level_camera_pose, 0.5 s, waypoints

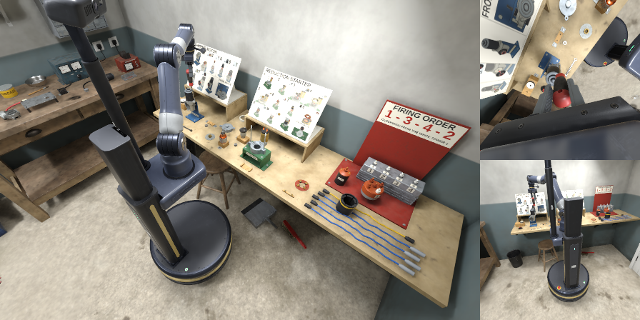R -290 593 1273, -5 100 -3, 14 -2 -99, 31. Base. Camera 1771, 0 73 69, 100 0 0
R428648568495600497514498401031 B500500500

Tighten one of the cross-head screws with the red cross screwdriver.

R426648570500600495594498467022
